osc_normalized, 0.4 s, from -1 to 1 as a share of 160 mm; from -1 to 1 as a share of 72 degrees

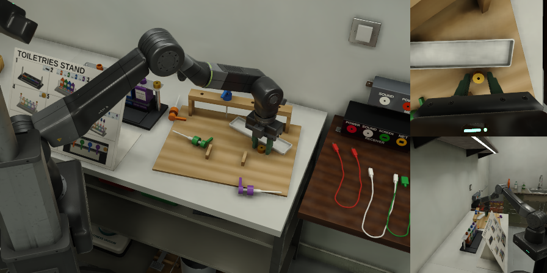R 133 -706 869, 0 0 -100, -78 -63 0, 39. Base. Camera -1065 -189 2095, 71 -19 -67, -25 -97 1

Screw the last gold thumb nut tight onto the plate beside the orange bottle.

[0.005, -0.002, -0.002, 0.002, 0.000, -0.001, 0.43, 0.000, 0.000, 0.000]
